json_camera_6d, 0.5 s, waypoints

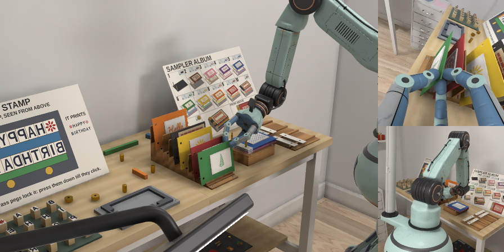R 129 53 1782, -61 64 -47, -68 -12 72, 8, tips 0 -12 147, 10 6 147, -10 6 147. Base. Camera 821, 1 -93 -38
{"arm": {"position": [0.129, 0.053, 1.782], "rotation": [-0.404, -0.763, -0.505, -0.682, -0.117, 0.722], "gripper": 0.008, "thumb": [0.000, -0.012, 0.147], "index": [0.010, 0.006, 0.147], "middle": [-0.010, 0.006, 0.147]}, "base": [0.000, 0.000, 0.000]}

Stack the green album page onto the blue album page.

{"arm": {"position": [0.128, 0.053, 1.782], "rotation": [-0.404, -0.763, -0.505, -0.682, -0.117, 0.722], "gripper": 0.035, "thumb": [0.000, 0.019, 0.127], "index": [-0.026, -0.015, 0.115], "middle": [0.026, -0.015, 0.115]}, "base": [0.000, 0.000, 0.000]}
